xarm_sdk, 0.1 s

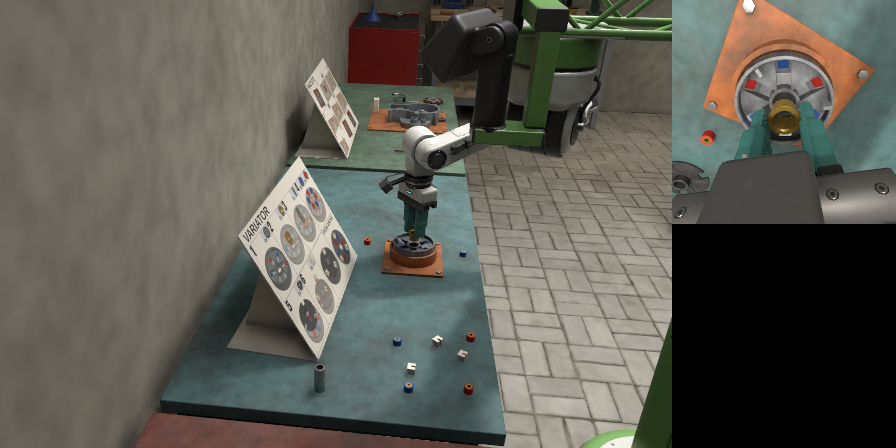R 528 -325 86, 0 0 -100, -64 77 0, 30. Base. Camera 543 1056 799, 12 -88 -46, -99 -14 1
arm.set_servo_cartesian([527.9, -324.8, 85.6, 179.8, 0.1, -140.5])
arm.set_gripper_position(270)
base.move(0.0, 0.0, 0.0)

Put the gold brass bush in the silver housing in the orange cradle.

arm.set_servo_cartesian([527.9, -325.0, 81.2, 179.9, 0.1, -140.5])
arm.set_gripper_position(0)
base.move(0.1, 0.1, 0.0)
